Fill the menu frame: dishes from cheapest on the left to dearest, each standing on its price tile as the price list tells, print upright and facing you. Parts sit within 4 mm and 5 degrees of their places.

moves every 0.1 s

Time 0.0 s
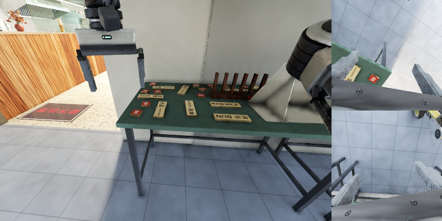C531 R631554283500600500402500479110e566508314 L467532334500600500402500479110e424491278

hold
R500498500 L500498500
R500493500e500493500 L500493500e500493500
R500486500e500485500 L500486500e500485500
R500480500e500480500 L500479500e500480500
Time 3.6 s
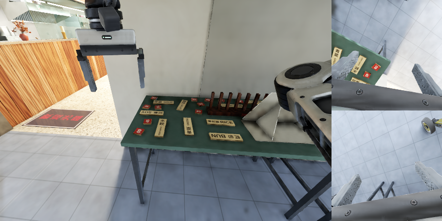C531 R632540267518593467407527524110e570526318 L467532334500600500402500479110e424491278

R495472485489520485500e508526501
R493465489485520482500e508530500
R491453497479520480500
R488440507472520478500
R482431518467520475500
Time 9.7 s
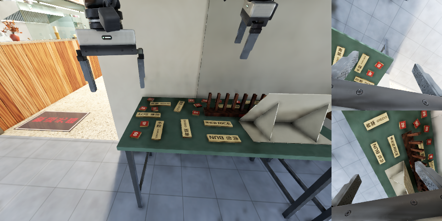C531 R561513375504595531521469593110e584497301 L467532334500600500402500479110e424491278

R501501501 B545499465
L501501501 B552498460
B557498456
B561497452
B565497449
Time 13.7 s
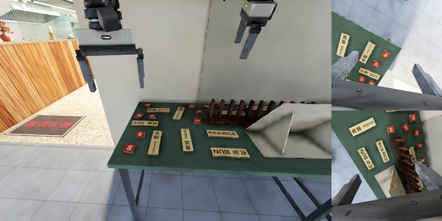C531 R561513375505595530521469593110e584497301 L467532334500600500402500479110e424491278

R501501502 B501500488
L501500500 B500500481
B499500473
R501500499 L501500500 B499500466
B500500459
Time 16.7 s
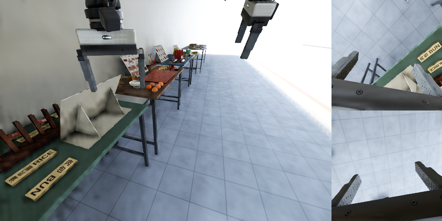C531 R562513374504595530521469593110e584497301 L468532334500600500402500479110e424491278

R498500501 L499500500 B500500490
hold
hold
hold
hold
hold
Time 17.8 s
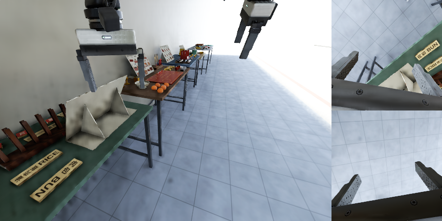C531 R561513375504595530521469593110e585497298 L467532334500600500402500479110e425491278

R498500501 L498500500 B532501546
B537502553
B541502560
B545503566
R499500501 B549503570
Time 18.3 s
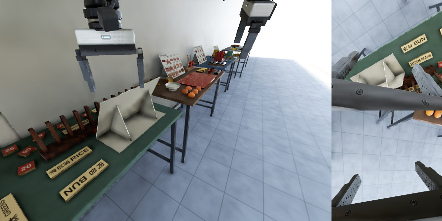C531 R561513375504595530521469593110e586497296 L467532334500600500402500479110e426491277

B552504574
B553504577
B555504579
L499500499 B555504580
R499500500 B555504580
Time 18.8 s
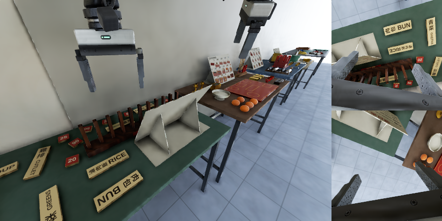C531 R561513375504595530521470593110e586497295 L467533334500600500402500479110e426491277

L499500500 B554504579
B553504577
B551504573
B548503569
B544502564
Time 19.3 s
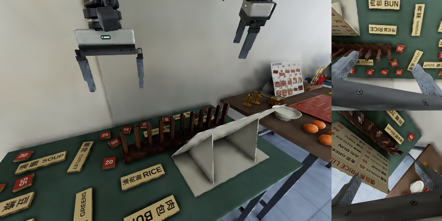C531 R560513375505595530521470593110e585497297 L467533334500600500402500479110e426491277

R501500499 B540502557
B535502550
B529501543
R501499499 L501500499 B524501535
B518500526
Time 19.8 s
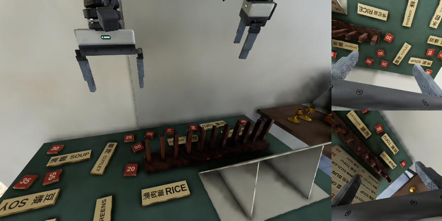C531 R561513375505595530521470593110e584497299 L467533334500600500402500479110e425491277

R501499499 L501500500 B512500517
R502499498 L502499500 B506500509
hold
hold
hold
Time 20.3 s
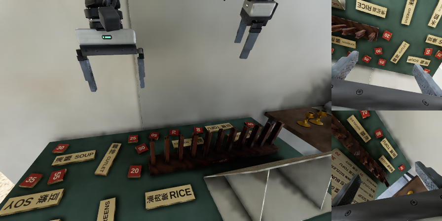C531 R561513375504595530521469593110e584497301 L467532334500600500402500479110e424491278

hold
L497514510502500500460
L494530521505501501460
L490541533508501501464
L488545542511501501500
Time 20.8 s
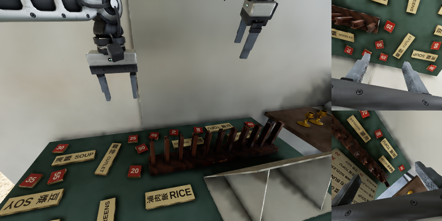C531 R561513375504595530521469593110e584497301 L464546345499600509402501480066e423496281

L487546548514502502500
L486545551516502503500e501522513
L486546551517502503500e503522513
L487548549517502503500
L488552543516502503500
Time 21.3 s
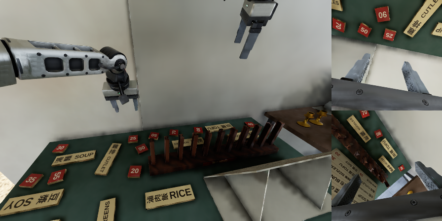C531 R561513375504595530521469593110e584497301 L457572372495593537401501484066e424510289

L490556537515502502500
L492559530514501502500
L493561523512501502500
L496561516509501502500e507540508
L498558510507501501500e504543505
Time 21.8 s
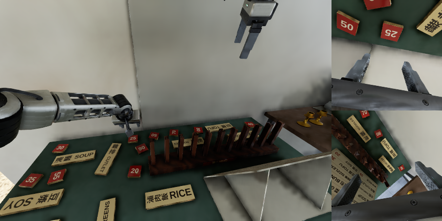C531 R561513375504595530521469593110e584497301 L454605385492583555401500486066e426529295

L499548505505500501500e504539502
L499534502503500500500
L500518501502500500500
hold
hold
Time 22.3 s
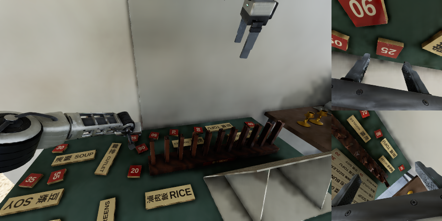C531 R561513375504595530521469593110e584497301 L454617386492581558401500487066e428541296

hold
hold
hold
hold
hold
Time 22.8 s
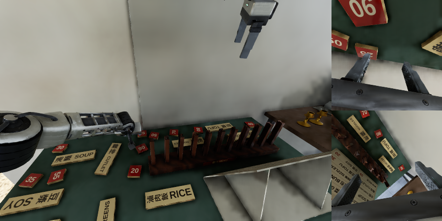C531 R561513375504595530521469593110e584497301 L453617386492581558401500487066e428541296

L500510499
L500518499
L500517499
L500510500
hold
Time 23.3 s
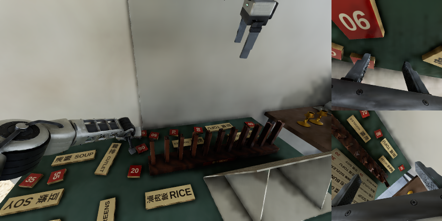C531 R561513375504595530521469593110e584497301 L453624385492581558401500486066e430546296

hold
L500500500
hold
L500498500500500500520
L500483500
L501466503502500500500
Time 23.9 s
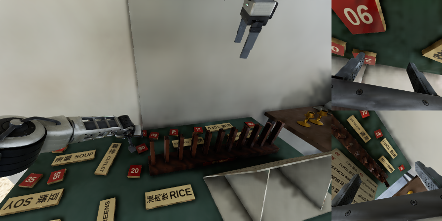C531 R561513375504595530521469593110e584497301 L453619385492580559401500487086e429544296

L507456509505499499500
L512460516508498499500
L515485521510498499500
L516513521511499499500
L511529514508500499500e519534500
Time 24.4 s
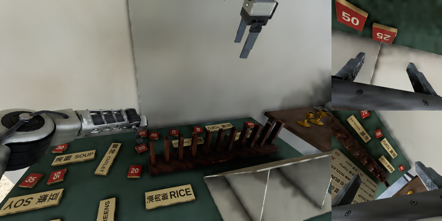C531 R561513375504595530521469593110e584497301 L460611395492570571401504485086e434541297

L505530506505500499500
L501519502
L501507500
hold
hold
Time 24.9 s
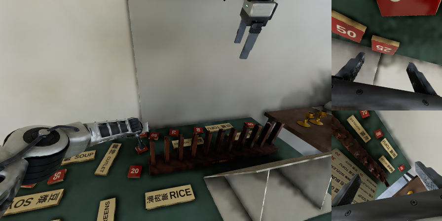C531 R561513375504595530521469593110e584497301 L461618395492568573401505485086e437550296

L499509500
L500517499
L500517499
L500510500
L500505499
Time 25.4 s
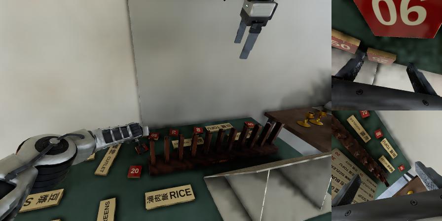C531 R561513375504595530521469593110e584497301 L461624395492568573401505485086e440555295

hold
hold
L500501500500499500460
L500501500500499500460
L501501500499500500460
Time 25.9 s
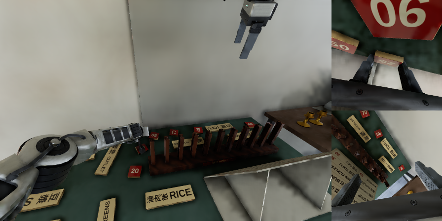C531 R561513375504595530521469593110e584497301 L461624395492568573401505484049e440555295

L501500500499500500487
L500500500500500500500
hold
hold
hold
R497504496500502502460 L500483500500499497500
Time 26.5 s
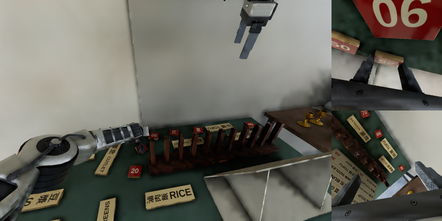C531 R561513375504595530521469593110e584497301 L461624395492568573401505484049e441555295

R493508491500504504460 L501466499500496492500
R490510486500505506460 L502455497499490481500
R489512484500506508460 L506452494498485469500
R489514482499508510500 L508453492496481462500
R489515479498510511500 L510458489494478459500
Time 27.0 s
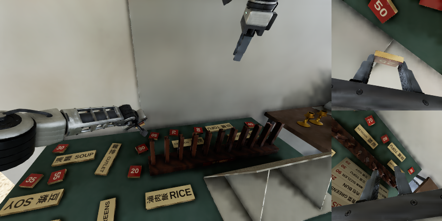C531 R556519367496595530534473590030e593501298 L463602393506571570418544463049e425540295

R489515477498511513500 L511464486491477457500
R489515476497512514500 L511469484488477457500
R489515476496513515500 L512474483486477458500
R490514476495513516500 L513478483483477459500
R490513476495513516500 L513481481480477460500
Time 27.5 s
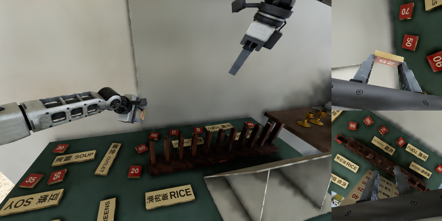C531 R550527354477593528559491580030e605510291 L469585384534571562493568427049e411538290

R490513477494513515500 L513482480478477461500
R490513477493513515500 L513484480476478463500
R490513477492513516500 L514486479473478464500
R490513478491513516500 L514488478470479465500e490503494
R489513478491512515500 L514488478469480467500e490503493
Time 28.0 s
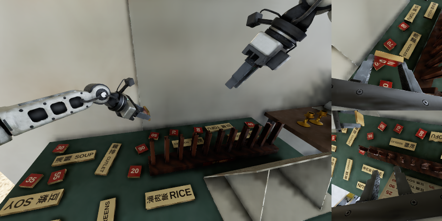C531 R544535341457587524576520561030e614519283 L477576372559565549559507419049e404540286

R488513479490512515500 L514489478468481469500
R488513480489512515500 L514491477466482471500
R487514481489512515500 L513492477465484473500
R486514481489511515500 L513493478465486475500
R484515482488510514500 L513494478465487478500
